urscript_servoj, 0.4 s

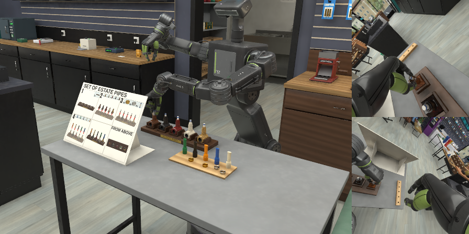R joints 110 72 -70 128 -92 96 -125, 382 -278 352, 0 0 -100, 100 0 0, 6, tips 15 32 124, 15 62 125, 7 44 74, -10 40 66, -21 39 59. L joints 73 9 -81 84 79 -57 -9, 450 -134 101, -1 -2 -100, -16 99 -1, 8, tips 15 -30 125, 15 -62 126, 7 -44 65, -10 -42 58, -21 -41 52. Torso joints 471. Base. Camera 1250 1250 642, -53 -78 -34, -83 56 1
servoj([1.9172, 1.2620, -1.2216, 2.2317, -1.6039, 1.6787, -2.1901]) # right
rq_move(239) # right
set_thumb([0.015, 0.032, 0.124]) # right
set_index([0.015, 0.062, 0.125]) # right
set_middle([0.007, 0.044, 0.074]) # right
set_ring([-0.010, 0.040, 0.066]) # right
set_little([-0.021, 0.039, 0.059]) # right
servoj([1.2765, 0.1609, -1.4154, 1.4712, 1.3762, -0.9892, -0.1618]) # left
rq_move(233) # left
set_thumb([0.015, -0.030, 0.125]) # left
set_index([0.015, -0.062, 0.126]) # left
set_middle([0.007, -0.044, 0.065]) # left
set_ring([-0.010, -0.042, 0.058]) # left
set_little([-0.021, -0.041, 0.052]) # left
set_torso([0.471])
set_base([0.000, 0.000, 0.0000])

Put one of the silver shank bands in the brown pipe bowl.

rq_move(240) # right
set_thumb([0.015, 0.031, 0.124]) # right
set_index([0.015, 0.062, 0.126]) # right
set_little([-0.021, 0.040, 0.059]) # right
rq_move(208) # left
set_thumb([0.015, -0.024, 0.124]) # left
set_index([0.014, -0.070, 0.125]) # left
set_middle([0.007, -0.044, 0.068]) # left
set_ring([-0.010, -0.041, 0.061]) # left
set_little([-0.021, -0.041, 0.054]) # left
set_base([0.000, 0.000, -0.0003])
